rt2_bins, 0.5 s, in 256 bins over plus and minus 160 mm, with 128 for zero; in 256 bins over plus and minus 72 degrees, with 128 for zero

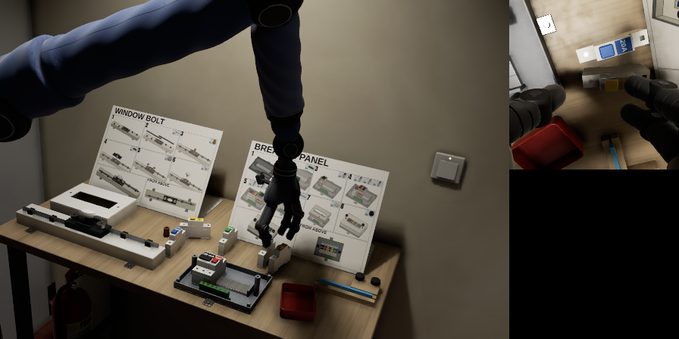R 233 -860 111, 2 -1 -100, 64 -77 2, 55, tips 0 -39 177, 15 38 178, -15 38 178. Base. Camera -966 -582 829, 90 -15 -40, -12 -99 9

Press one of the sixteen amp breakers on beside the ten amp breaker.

0 131 120 127 128 128 125 163 128 128 128 128 128 128 128 128 128 128 128 128
